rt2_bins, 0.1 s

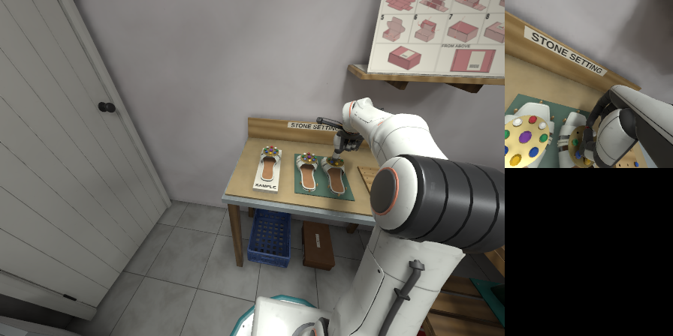R 732 -101 896, 0 0 -100, 92 -39 0, 0, tips 24 50 155, 26 77 157, 9 63 92, -15 59 82, -31 59 74. Base. Camera 26 171 1364, 76 14 -64, 18 -98 0

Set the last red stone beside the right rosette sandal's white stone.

0 128 128 130 128 128 128 248 128 126 128 128 131 128 128 128 129 128 127 129 128 127 129 128 128 128
